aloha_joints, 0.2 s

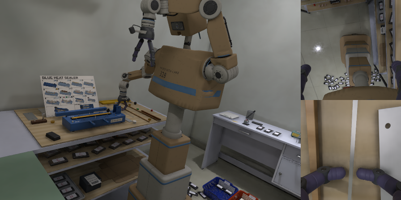R joints 131 136 -133 68 -69 -22 19, -2 -647 7, 0 0 -100, 99 16 0, 15, tips 0 -16 130, 0 16 130. L joints 158 -8 -130 81 -47 74 -87, 341 60 524, 0 0 -100, 0 -100 0, 126, tips 0 75 146, 0 -74 147. Torso joints 656. Base. Camera 898 845 600, -61 -75 -25, -79 59 15
[2.764, -0.141, -2.274, 1.408, -0.820, 1.297, -1.513, 1.00, 0.000, 0.075, 0.146, 0.000, -0.074, 0.147, 2.292, 2.376, -2.314, 1.184, -1.198, -0.387, 0.334, 0.12, 0.000, -0.016, 0.130, 0.000, 0.016, 0.130, 0.656, 0.000, 0.000, 0.000]

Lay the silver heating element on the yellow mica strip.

[2.765, -0.141, -2.275, 1.407, -0.820, 1.298, -1.513, 1.00, 0.000, 0.075, 0.146, 0.000, -0.074, 0.147, 2.296, 2.376, -2.321, 1.176, -1.192, -0.386, 0.327, 0.06, 0.000, -0.012, 0.131, 0.000, 0.012, 0.131, 0.656, 0.000, 0.000, 0.000]
